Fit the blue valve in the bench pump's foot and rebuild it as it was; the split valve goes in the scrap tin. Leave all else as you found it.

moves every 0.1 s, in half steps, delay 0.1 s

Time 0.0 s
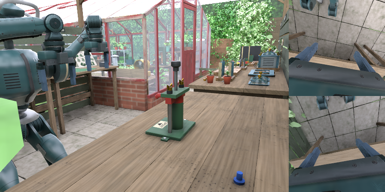C514 R424534436500600501553499585110e366491389 L446526505501600500551500586110e427473578

hold
R500496500 L500496500
R500482500e500482500 L500482500e500482500
R500466500e500464500 L500466500e500464500
R500454500e500454500 L500454500e500454500
R500448500e500454502 L500448500e498454498
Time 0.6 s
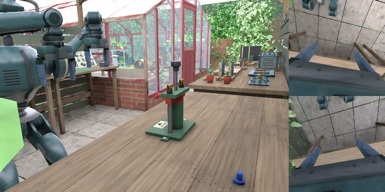C514 R424527436500600501553499585110e366484390 L446520505501600500551500586110e427466578

R500450500e500456502 L500450500e498456498
R500456500e500458500 L500456500e500460500
R500460500e500460500 L500460500e500460500
R500462500e500460500 L500462500e500460500
R500466500e500462498 L500466500e502462500
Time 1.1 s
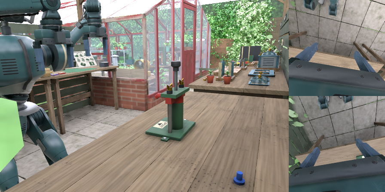C514 R424515436500600501553499585110e366473390 L446507505501600500551500586110e427455578

R500478500e502470498 L500478500e504468501
hold
hold
hold
hold
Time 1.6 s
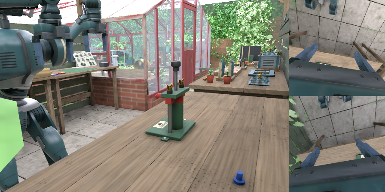C514 R424512436500600501553499585110e367469389 L446505505501600500551500586110e427451578

hold
hold
L503498504500498500500
L507498509500494498500
L512496514498490498500
L515494522496484499500e487506522
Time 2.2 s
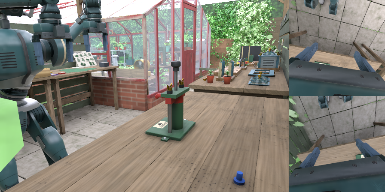C514 R424512436500600501553499585110e366469389 L447504506501600500549500587110e427452580

L520492529496480499500e482506527
L523492533494476499500e482510531
L524494539494474499500e481516537
L527494547492470497500e480522541
L527496551492466499500e478526544
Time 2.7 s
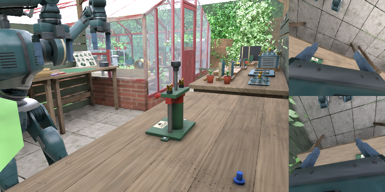C514 R424512436500600501553499585110e366469389 L453502515503600494529505596110e422456590

L526500553490464501500e478532544
L526504555488464504500e480540545
L524508555486462504500e482546545
L521516552487462506500e484550543
L519522546485464510500e487554538
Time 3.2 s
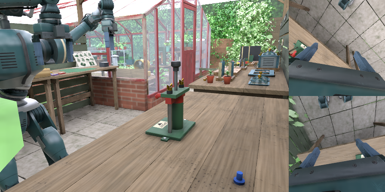C514 R424512436500600501553499585110e366469389 L460503530505599484494516598110e417467602

L518528540486466512500e493558533
L515534532486468512500
L513540520486470514500e507570521
L511542509486472518500e514572514
L510544497488476518500e523566503
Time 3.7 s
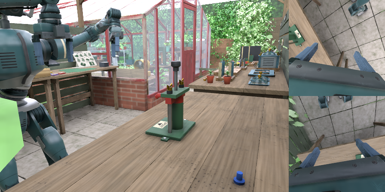C514 R424512436500600501553499585110e366469389 L464512539499595470462528588110e417486609

L508544485490480518500e528564496
L506542473495484519500e537560487
L505540463496488517500e542554480
Re500502500 L504536455498490516500e543548474
L501530449502494514500e550540467
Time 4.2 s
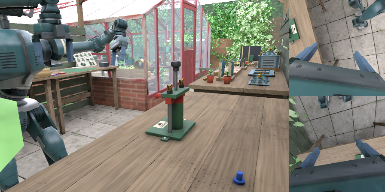C514 R424512436500600501553499585110e367469389 L466524533489592462443525578110e426501605

L502524439506496511500e555530458
L500522439509496509500e552518456
L498514444511498505500e546506457
L496508446512498502500e544496455
L497506448514500500500e542490454
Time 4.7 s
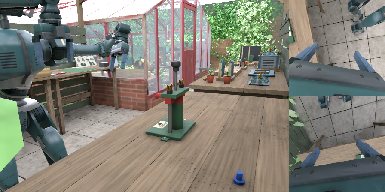C514 R424512436500600501553499585110e367469389 L466530518482593468438514577110e440505593

L500502454518500496500e540484452
Re500498500 L498498458517498494500e534476455
L499496464517496492500e526472458
L502496469517496492500e523468460
L503494475517496490500e519466463
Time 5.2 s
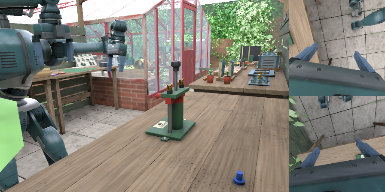C514 R424512436500600501553499585110e367469389 L466530506486598483437505578110e449498580

L503492479515496490500e515468466
L504490483513496490500e512470470
L504492487511496490500e509472475
L505494491511498490500e505476481
L505494493509498491500e504482485
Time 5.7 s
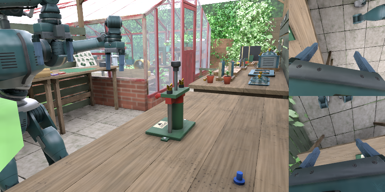C514 R424512436500600501553499585110e367469389 L467528501496600496435500576110e452491573

L503494495505498493500
L502496498503498495500
hold
hold
hold
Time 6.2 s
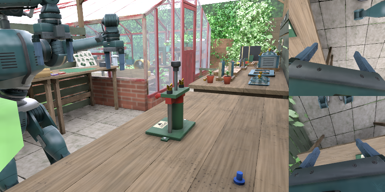C514 R424512436500600501553499585110e367469389 L467527500500600500434500575110e452489571

B505501500
B514502500
B524504500
B535506501
B544508501
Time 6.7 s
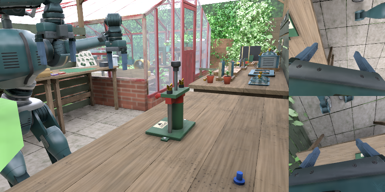C514 R431512434501600501553499585110e376469386 L474527498500600500434500575110e461489568

B551509501
B557510501
B562510501
B565511501
B566511501
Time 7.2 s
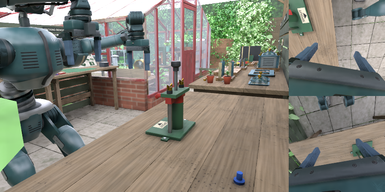C514 R460512423500600501552499585110e406469374 L503527487500600500433500574110e491489556

B565511501
B563511501
B559510501
B553509501
B546508501
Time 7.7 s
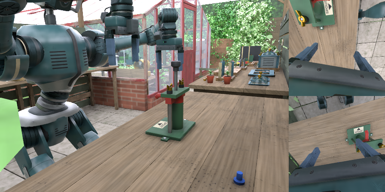C514 R492512410500600501552499585110e438469362 L535527475500600500433500574110e522489545

B538507501
B528505501
B518503501
hold
hold
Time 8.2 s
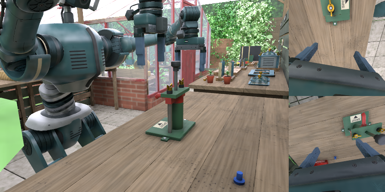C514 R508512405500600501552499586110e451469357 L551527470500600500433500574110e534489540

hold
hold
hold
hold
hold
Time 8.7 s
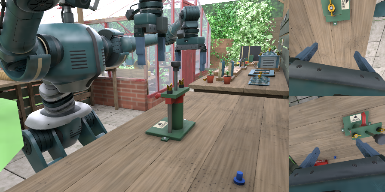C514 R507512405500600501552499586110e451469358 L550527470500600500433500574110e534489540

R500502498500508500460 L493500491500500500460
R499504496500518500460 L483500480500500500460
R499508492500534500460 L468498462500500500460
R499512490500550500460 L456496448500500500460
R500514488500564500460 L447498437500500500460
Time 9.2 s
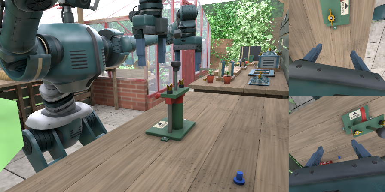C514 R507514404500600500571500571077e450469357 L544526462500600500433500574078e536488534

R500516486500572500460 L444500433500500500460
R498518484500574500460e485488496 L451504442500500500460
R498518484500574500460 L461508455500500500460
R500516484500576500460 L476512475498500500460
R500518486500576500460 L490512487498502500460
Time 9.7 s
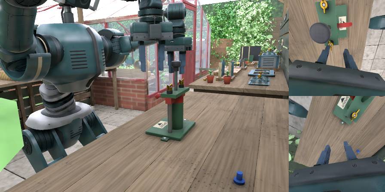C514 R507518399500600500600500509032e447467356 L532528448501600500433500574033e539486521

R500516486500570500500 L497508496500502502467
R498514486500564500500
R498512488500554500500 L500500500500500500500
R499510492500542500500e492490501
R499508496500528500500 Le498492502
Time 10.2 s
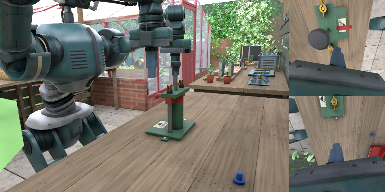C514 R507522396500600501589500455000e444466355 L532529448500600500433500574000e539487521

R500504498500518500500
hold
hold
hold
L504518501
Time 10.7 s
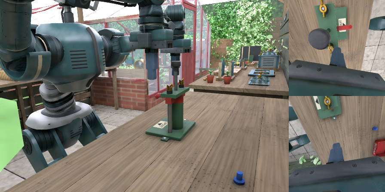C514 R507523396500600501586500448000e444465355 L532529448500600500433500574000e539486521

L506532503
R502500500 L501526496
L496510484
L497502476
L503500475
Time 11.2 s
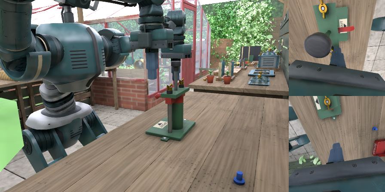C514 R507523396500600501586500448000e444465355 L532534445500600500433500575000e540488519

L511500476
L519500475
L537500475
L548500483
L545500518
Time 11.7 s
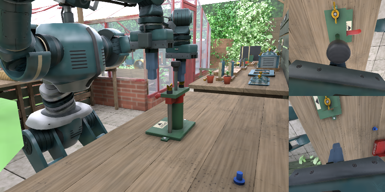C514 R507523396500600501586500448000e444465355 L539534440500600501433499574000e540488514

L534498544
L510498555
L477500552
L452500529
L441498498
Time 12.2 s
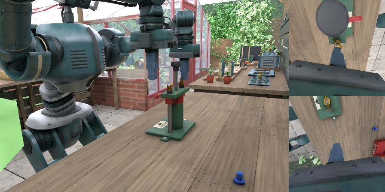C514 R507523396500600501586500448000e444465355 L538534451500600500433500574000e539489525

L457498464e503484465
L480500444
L517500447
L545500461
L556498494
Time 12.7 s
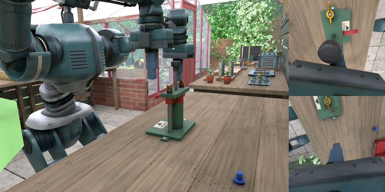C514 R507523396500600501586500448000e444465355 L537533440500600500433500574000e540487514

L550500527
L526500553
L494500559
L461498542
L444500516
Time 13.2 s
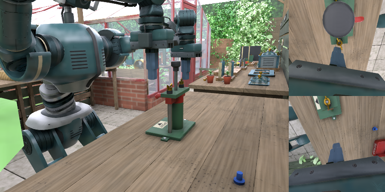C514 R507523396500600501586500448000e444466355 L539533451500600500433501574000e539489524

L449500481
L467500454
L498500444
L529500449
L551498477
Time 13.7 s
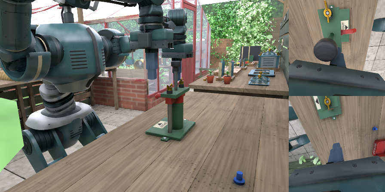C514 R507523396500600501586500448000e444465355 L535533441500600500433500574000e540488514

L558498512e498498516
L538500543
L512500559
L477500550
L450500531
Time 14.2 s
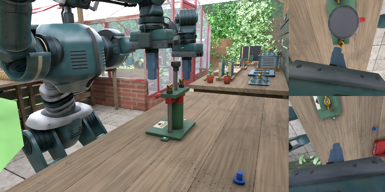C514 R507523396500600501586500448000e444466355 L541533450500600500433500574000e539489524

L443500498
L455498466
L482498446
L512498442
L541500464
